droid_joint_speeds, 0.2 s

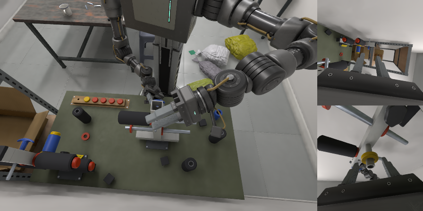R joints 11 -1 -68 88 32 15 -37, 458 154 222, 72 58 38, -24 73 -64, 66. L joints 107 60 -99 107 -20 5 -4, 646 223 511, 63 -72 -30, 3 -36 93, 32. Torso joints 836. Base. Camera 771 290 884, -42 -17 -89, -38 92 0

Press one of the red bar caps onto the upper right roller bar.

[-0.19, 0.49, -0.05, 0.58, -0.10, -0.35, 0.03, 0.47, 0.00, -0.01, 0.00, 0.00, 0.00, 0.00, 0.00, 0.71, 0.000, 0.000, 0.000, 0.00]
